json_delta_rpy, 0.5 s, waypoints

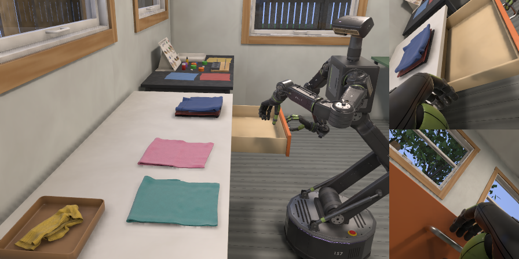R 265 -256 715, 93 -4 -36, 36 3 93, 42, tips 15 18 124, 21 75 125, 4 75 125, -12 76 122, -28 78 109. L 429 192 914, 7 3 -100, -40 91 0, 50, tips 15 -14 124, 21 -79 125, 4 -80 125, -12 -79 122, -27 -82 109. Base. Camera 609 1873 1534, 11 -92 -38, -99 -12 0

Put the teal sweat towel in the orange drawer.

{"right": {"position": {"x": -16.4, "y": 0.2, "z": 6.6}, "rotation": {"roll": 1.0, "pitch": 3.1, "yaw": 1.6}, "grip": 0.45, "thumb": {"thumb_x": -0.2, "thumb_y": 0.1, "thumb_z": 0.0}, "index": {"index_x": 0.0, "index_y": 0.2, "index_z": 0.0}, "middle": {"middle_x": 0.0, "middle_y": 0.2, "middle_z": 0.0}, "ring": {"ring_x": 0.1, "ring_y": -0.1, "ring_z": -0.1}, "little": {"little_x": 0.0, "little_y": 0.1, "little_z": 0.0}}, "left": {"position": {"x": 0.2, "y": 0.1, "z": 0.3}, "rotation": {"roll": 0.0, "pitch": -0.1, "yaw": -0.3}, "thumb": {"thumb_x": -0.3, "thumb_y": 0.2, "thumb_z": 0.0}, "index": {"index_x": -0.1, "index_y": -0.2, "index_z": -0.2}, "middle": {"middle_x": 0.0, "middle_y": 0.1, "middle_z": -0.1}, "ring": {"ring_x": 0.0, "ring_y": -0.2, "ring_z": 0.0}, "little": {"little_x": -0.3, "little_y": 0.0, "little_z": 0.0}}, "base": {"forward": -0.1, "left": 0.0, "turn_left": 0.0}}
